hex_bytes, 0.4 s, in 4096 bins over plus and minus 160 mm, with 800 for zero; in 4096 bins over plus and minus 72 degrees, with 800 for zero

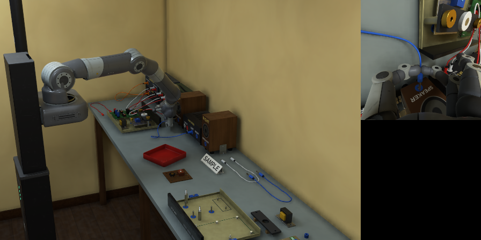R -86 1008 2600, -15 82 55, -30 -57 77, 0, tips 0 -12 158, 30 95 176, 0 9 160, -30 95 176. Base. Camera 1860, 0 36 93, 100 0 0

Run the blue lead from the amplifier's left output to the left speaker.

7C87DE89C7E78207BEFFF800800800800800800800800800800800800800800800
